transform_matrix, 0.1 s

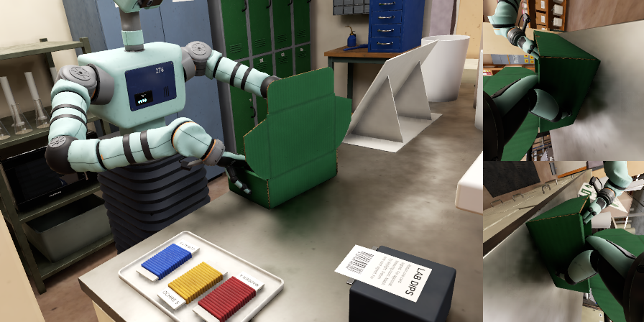R 613 -111 31, 54 -4 -84, 15 99 6, 4, tips 10 31 102, 16 48 103, 4 49 104. L 650 119 30, 61 -11 -79, 12 99 -5, 4, tips 8 -30 104, 15 -45 103, 4 -46 104. Base. Camera 1175 -693 456, -65 65 -39, 73 68 -9
right matrix: -0.825 0.152 0.545 0.613 0.158 0.987 -0.037 -0.111 -0.543 0.056 -0.838 0.031; gripper: 0.004; thumb: 0.010 0.031 0.102; index: 0.016 0.048 0.103; middle: 0.004 0.049 0.104
left matrix: -0.786 0.118 0.606 0.650 0.066 0.992 -0.109 0.119 -0.614 -0.045 -0.788 0.030; gripper: 0.004; thumb: 0.008 -0.030 0.104; index: 0.015 -0.045 0.103; middle: 0.004 -0.046 0.104
base: 0.000 0.000 0.000

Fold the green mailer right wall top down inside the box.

right matrix: -0.835 0.048 0.548 0.630 0.075 0.997 0.028 -0.132 -0.545 0.064 -0.836 0.029; gripper: 0.000; thumb: 0.015 0.053 0.093; index: 0.016 0.036 0.098; middle: 0.004 0.042 0.101
left matrix: -0.783 0.019 0.622 0.642 -0.024 0.998 -0.060 0.097 -0.622 -0.062 -0.781 0.027; gripper: 0.001; thumb: 0.015 -0.056 0.091; index: 0.017 -0.033 0.097; middle: 0.004 -0.039 0.100
